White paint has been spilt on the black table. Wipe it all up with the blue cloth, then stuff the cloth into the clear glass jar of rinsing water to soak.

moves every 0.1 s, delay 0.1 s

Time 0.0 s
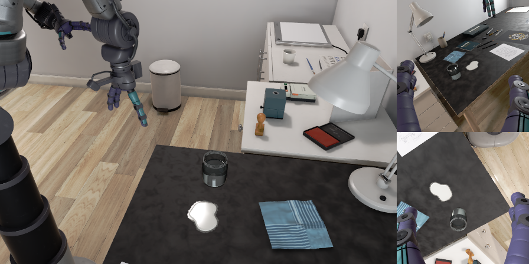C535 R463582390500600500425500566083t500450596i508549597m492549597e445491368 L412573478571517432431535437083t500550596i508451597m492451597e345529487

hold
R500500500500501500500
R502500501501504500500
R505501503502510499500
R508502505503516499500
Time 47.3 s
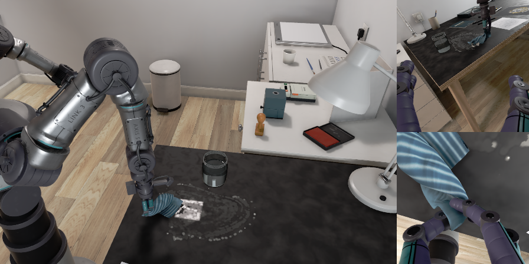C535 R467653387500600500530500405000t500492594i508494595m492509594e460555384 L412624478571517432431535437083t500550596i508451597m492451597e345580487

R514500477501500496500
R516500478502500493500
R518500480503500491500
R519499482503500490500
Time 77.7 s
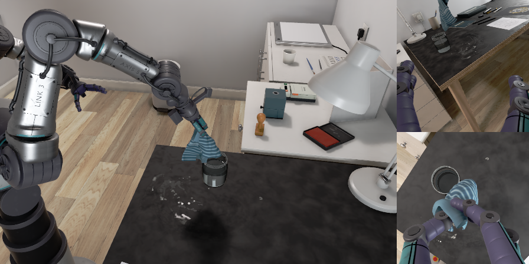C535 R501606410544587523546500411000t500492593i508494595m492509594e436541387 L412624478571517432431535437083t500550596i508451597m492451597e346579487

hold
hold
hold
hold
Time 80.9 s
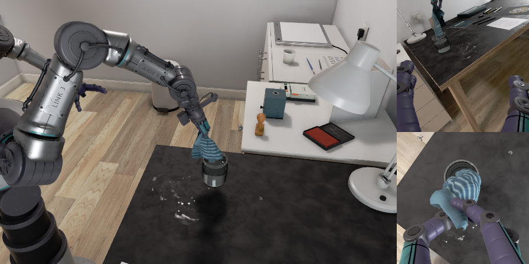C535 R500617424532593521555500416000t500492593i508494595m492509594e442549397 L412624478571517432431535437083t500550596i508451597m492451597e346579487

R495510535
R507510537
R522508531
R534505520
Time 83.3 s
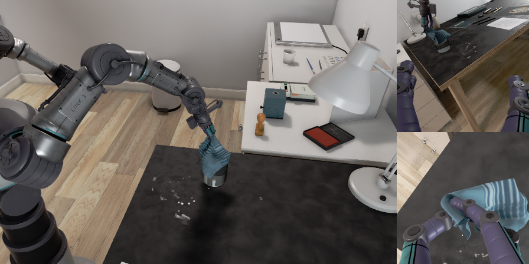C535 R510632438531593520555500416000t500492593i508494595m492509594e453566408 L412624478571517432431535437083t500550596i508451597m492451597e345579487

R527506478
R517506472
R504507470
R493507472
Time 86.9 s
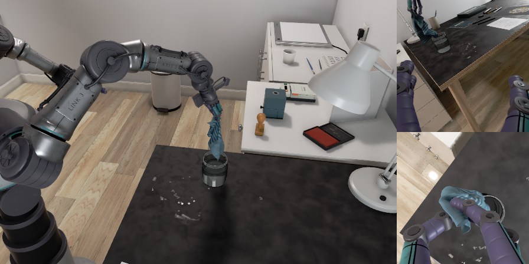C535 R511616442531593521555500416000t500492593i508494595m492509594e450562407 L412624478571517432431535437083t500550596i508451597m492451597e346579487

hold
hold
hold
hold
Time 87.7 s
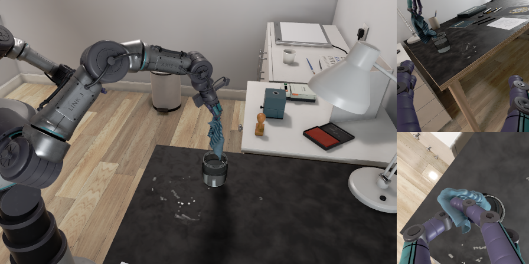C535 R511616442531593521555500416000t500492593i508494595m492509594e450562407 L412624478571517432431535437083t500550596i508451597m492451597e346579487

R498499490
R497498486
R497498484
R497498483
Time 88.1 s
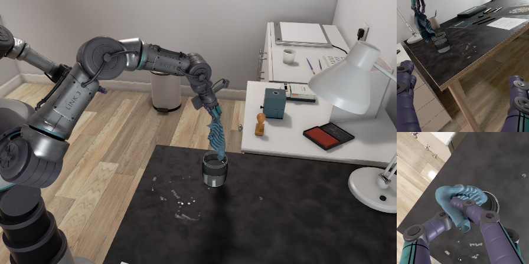C535 R510615436532593521555500416000t500492593i508494595m492509594e448558405 L412624478571517432431535437083t500550596i508451597m492451597e346579487

R498498482
R499499482
R499500482
R500500482
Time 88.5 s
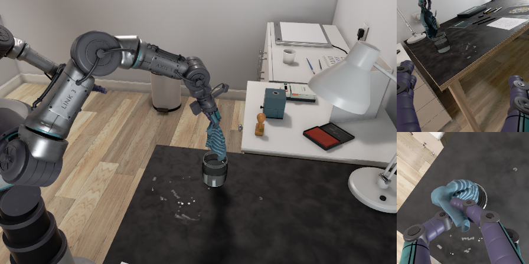C535 R509615429532593521555500416000t500492593i508494595m492509594e448554401 L412624478571517432431535437083t500550596i508451597m492451597e346579487

R501501483
R501501485
R500501488
R500500493
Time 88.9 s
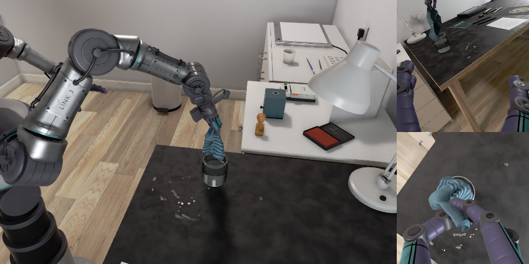C535 R509615422531593521555500416000t500492593i508494595m492509594e448552397 L412624478571517432431535437083t500550596i508451597m492451597e346579487

hold
hold
hold
hold
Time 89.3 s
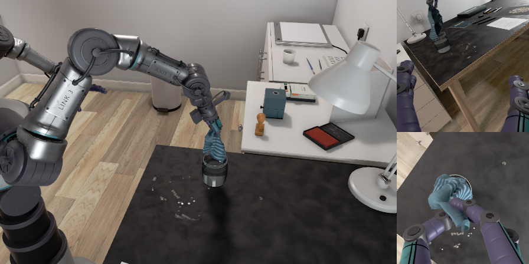C535 R510615422531593521555500416000t500492593i508494595m492509594e448552397 L412624478571517432431535437083t500550596i508451597m492451597e346579487

hold
R502499496
R504499493500499501500
R506498490
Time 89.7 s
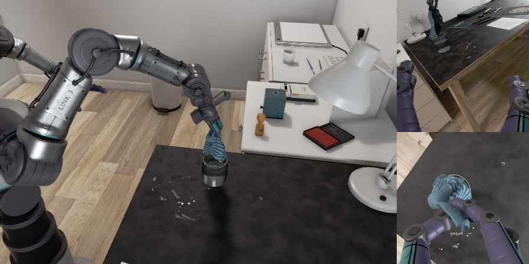C535 R510615421531593521555500417000t500492593i508494595m492509594e449552396 L412624478571517432431535437083t500550596i508451597m492451597e346579487

R507499488
R508499488
R508500489
R505505493
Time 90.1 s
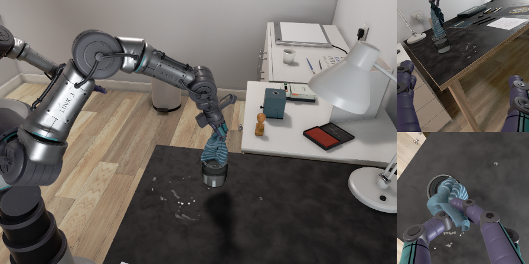C535 R514615416530593521556500417000t500492593i508494595m492509594e452552393 L412624478571517432431535437083t500550596i508451597m492451597e346579487

R501510497
R500511500
R500509500
R500505500
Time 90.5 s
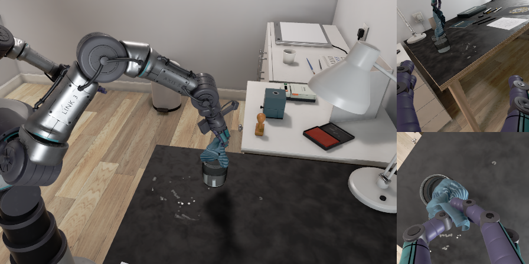C535 R514619415530593521556501417000t500492593i508494595m492509594e454553392 L412624478571517432431535437083t500550596i508451597m492451597e346579487

hold
hold
hold
R510500509499501499500
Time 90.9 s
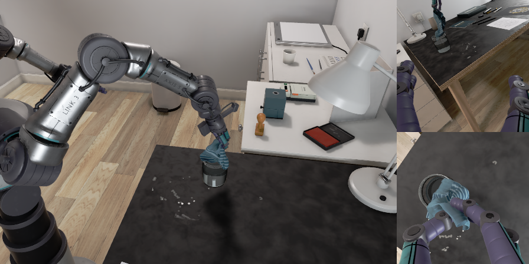C535 R514620415530593521556500417000t500492593i508494595m492509594e454553392 L412624478571517432431535437083t500550596i508451597m492451597e346579487

R519500518
R518500525
R512500528
R503500530
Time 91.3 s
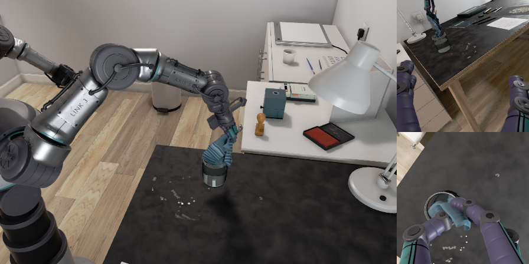C535 R521620425531593520555499416000t500492593i508494595m492509594e458562399 L412624478571517432431535437083t500550596i508451597m492451597e346579487

R496500530
R488502527
R481504522
R476505515
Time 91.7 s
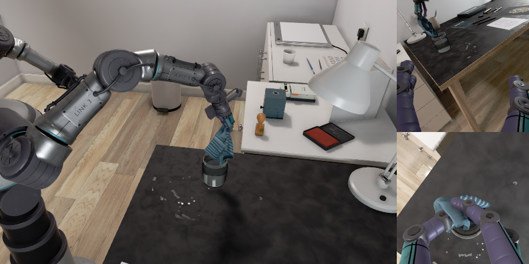C535 R516621436531593520555499416000t500492593i508494595m492509594e455565405 L412624478571517432431535437083t500550596i508451597m492451597e346579487

R473505509
R471506501
R472506494
R475506487
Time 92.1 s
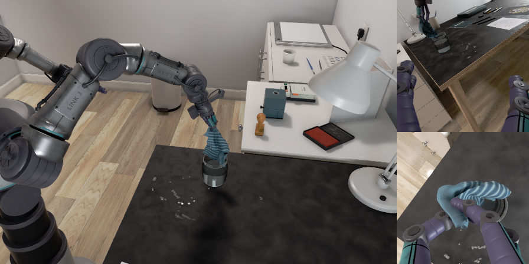C535 R505623437532593520555499416000t500492593i508494595m492509594e446559407 L412624478571517432431535437083t500550596i508451597m492451597e346579487

R478506481
R484506476
R490505475
R495503483
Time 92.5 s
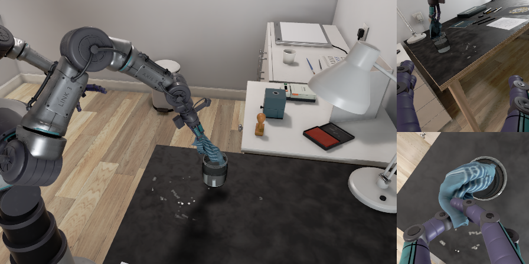C535 R498626428532593520555499416000t500492593i508494595m492509594e443553402 L412624478571517432431535437083t500550596i508451597m492451597e346579487

hold
hold
R500500500
hold
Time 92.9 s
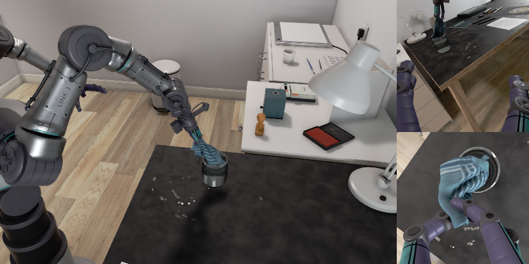C535 R497626427531593520555499416000t500492593i508494595m492509594e444552401 L412624478571517432431535437083t500550596i508451597m492451597e346579487

R500500497
R502499483
R506499469501500500500
R517501467
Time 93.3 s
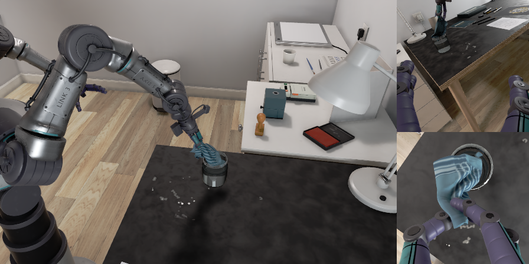C535 R498626420531593520555500416000t500492593i508494595m492509594e446550396 L412624478571517432431535437083t500550596i508451597m492451597e346579487

R528502474
R537503486
R540503498
R538503512
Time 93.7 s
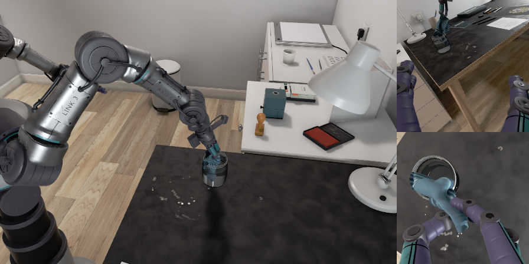C535 R515628414531593521555500416000t500492593i508494595m492509594e456555392 L412624478571517432431535437083t500550596i508451597m492451597e346579487

R532503524
R521503533
R510503537
R498503538
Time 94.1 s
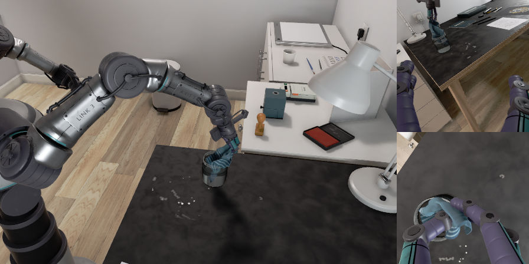C535 R522629426531593520555500416000t500492593i508494595m492509594e461567400 L412624478571517432431535437083t500550596i508451597m492451597e346579487

R487503535
R478503528
R471504520
R467504509
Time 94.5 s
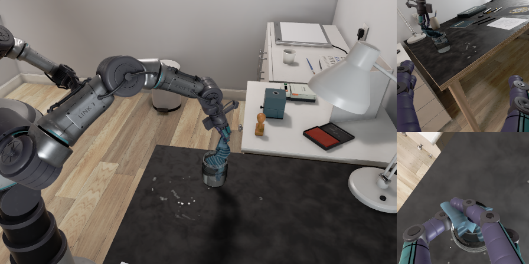C535 R514631438531593521555500416000t500492593i508494595m492509594e455568407 L412624478571517432431535437083t500550596i508451597m492451597e346579487

R466504498
R469504489
R474504481
R481504474
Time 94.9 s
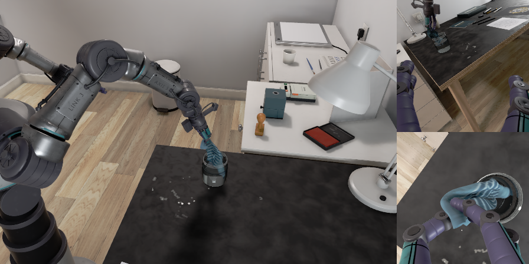C535 R501633435532593521555500416000t500492593i508494595m492509594e448559406 L412624478571517432431535437083t500550596i508451597m492451597e346579487

R489503470
R499503469
R509504470
R518505475
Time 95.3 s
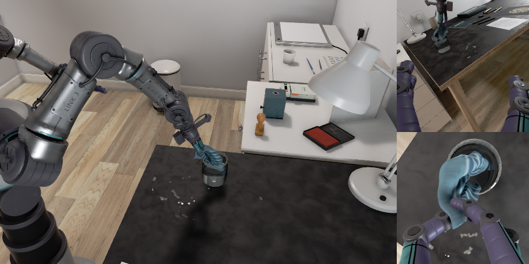C535 R500634422531593521555500416000t500492593i508494595m492509594e451554397 L412624478571517432431535437083t500550596i508451597m492451597e346579487

R525505484
R528505494
R527505503
R522504512
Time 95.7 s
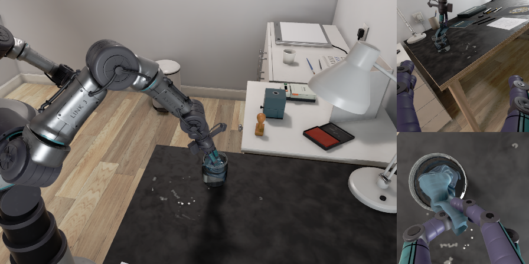C535 R511636419531593521555500416000t500492593i508494595m492509594e458560395 L412624478571517432431535437083t500550596i508451597m492451597e346579487

R516504518
R506505520
R498505519
R492505515
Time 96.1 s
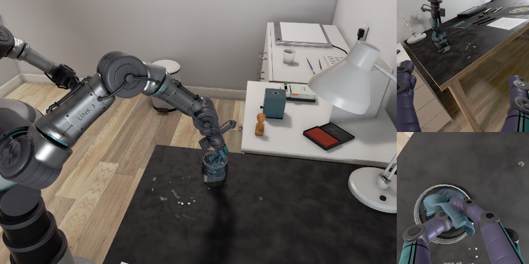C535 R514639426531593521555500416000t500492593i508494595m492509594e459566401 L412624478571517432431535437083t500550596i508451597m492451597e346579487

R488505509
R488505501
R490505495
R494503495
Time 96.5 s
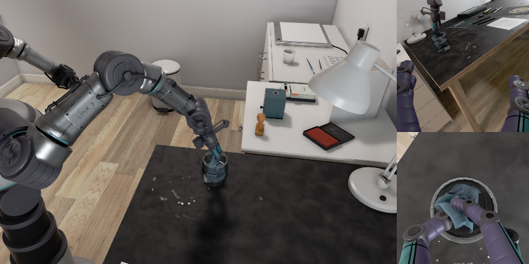C535 R510641427531593521555500416000t500492593i508494595m492509594e458565402 L412624478571517432431535437083t500550596i508451597m492451597e346579487

hold
hold
hold
R500501500t500507496i500493495
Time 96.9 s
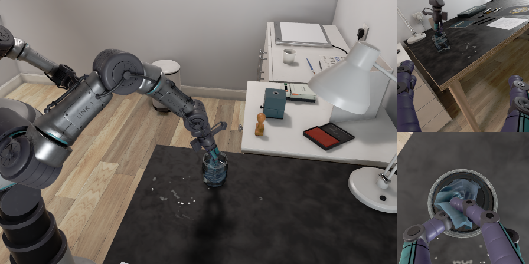C535 R509641427531593521555500416000t500492593i508494595m492509594e458565402 L412624478571517432431535437083t500550596i508451597m492451597e346579487

R499503500t500503499i500502498m500501501
Rt500495502i500516501m500505502
Rt500488503i500523502m500509503
Rt500485504i500524502
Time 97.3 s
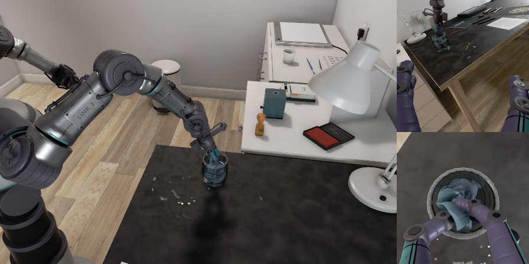C535 R509642427531593521555500416009t500489595i508506596m492512596e458565402 L412624478571517432431535437083t500550596i508451597m492451597e346579487

Rt500491502i500514501m500507502
Rt500497500i500505500
Rm500504500
Rt500499500i500501500m500505500
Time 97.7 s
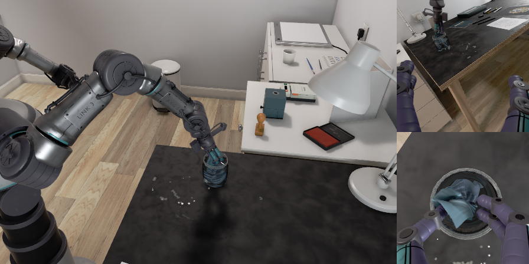C535 R509642427531593521555500416026t500481596i508519597m492518597e458565402 L412624478571517432431535437083t500550596i508451597m492451597e346579487

R500499500
R500498500t500496500i500503500m500506500
R500497500
R500495499t500496500m500505499
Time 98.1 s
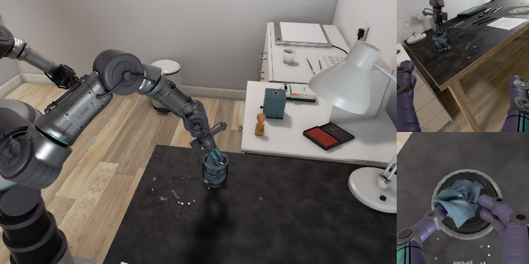C535 R509641427531593521555500416031t500479596i508521597m492523597e457565402 L412624478571517432431535437083t500550596i508451597m492451597e346579487

R500493499
R499490499m500499500
R498487499t500501500m500497500
R496483498t500501500
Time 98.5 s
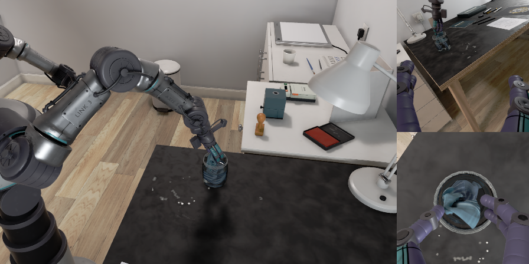C535 R509637427532593521555500416035t500477596i508522597m492524597e456562401 L412624478571517432431535437083t500550596i508451597m492451597e346579487

R495480496
R494480496
R494482496
R496489497
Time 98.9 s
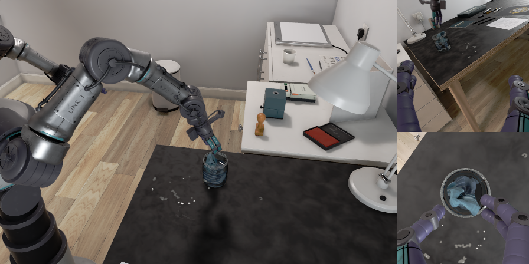C535 R507629426531593521555500416033t500477596i508522597m492522596e452557400 L412624478571517432431535437083t500550596i508451597m492451597e346579487

hold
hold
hold
hold
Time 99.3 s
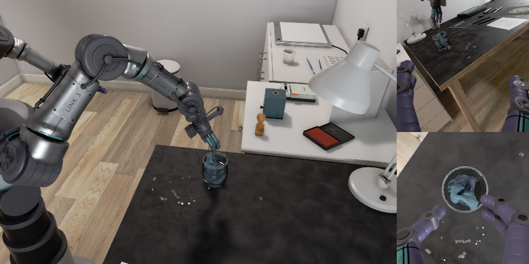C535 R506628425531593521555500416033t500477596i508522597m492522596e451556399 L412624478571517432431535437083t500550596i508451597m492451597e346579487

R500499500
hold
R499497500t500496500i500504500m500503500
R499494499t500493500i500507500m500507500
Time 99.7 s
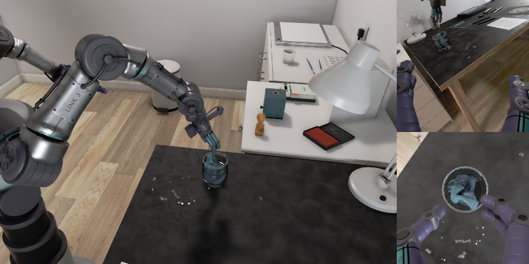C535 R506628425531593521555500416034t500477596i508522597m492523596e451556399 L412624478571517432431535437083t500550596i508451597m492451597e346579487

R497489498501500498500t500490500i500510500m500510500
R493484495503500496500t500489500i500512500m500511500
R488480493505500493500t500488500i500512500m500512500
R486479491506500492500t500488500i500512500m500512500
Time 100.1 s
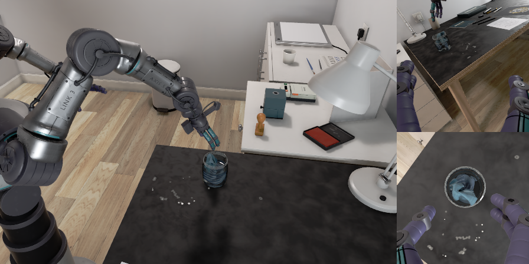C535 R503622424537590524555500416059t500464596i508535597m492535597e446550395 L412624478571517432431535437083t500550596i508451597m492451597e346579487

R487482491505500492500t500488500i500512500m500512500
R491487494503500495500t500489500i500511500m500511500
R495492497502500497500
hold
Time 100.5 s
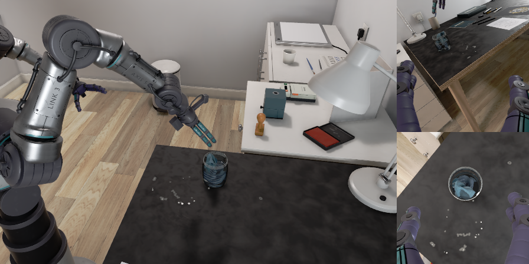C535 R499616421544585529555500416083t500450596i508549597m492549597e441544390 L412624478571517432431535437083t500550596i508451597m492451597e346579487

hold
hold
hold
hold
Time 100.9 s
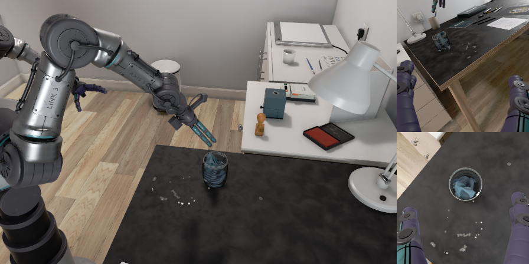C535 R499616421544585529555500416083t500450596i508549597m492550597e441544389 L412624478571517432431535437083t500550596i508451597m492451597e346579487

hold
hold
hold
hold
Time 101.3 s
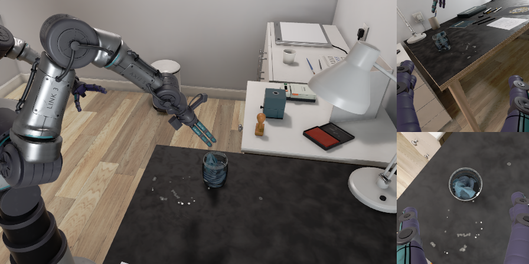C535 R499616421544585529555500416083t500450596i508549597m492550597e441544389 L412624478571517432431535437083t500550596i508451597m492451597e346579487

hold
hold
hold
hold
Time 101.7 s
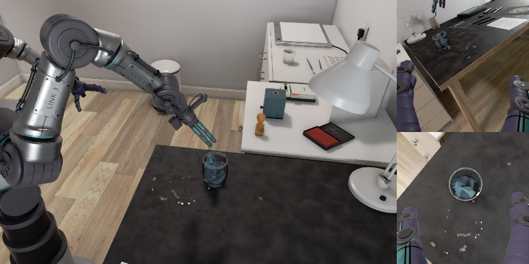C535 R499616421544585529555500416083t500450596i508549597m492550597e441544389 L412624478571517432431535437083t500550596i508451597m492451597e346579487

hold
hold
hold
hold
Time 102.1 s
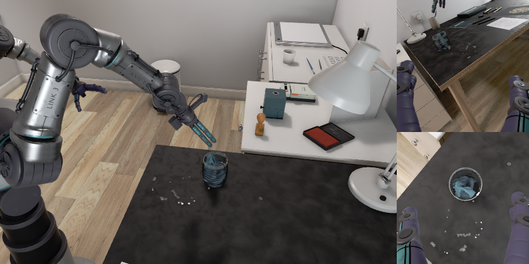C535 R499616421544585529555500416083t500450596i508549597m492550597e441544389 L412624478571517432431535437083t500550596i508451597m492451597e346579487

done
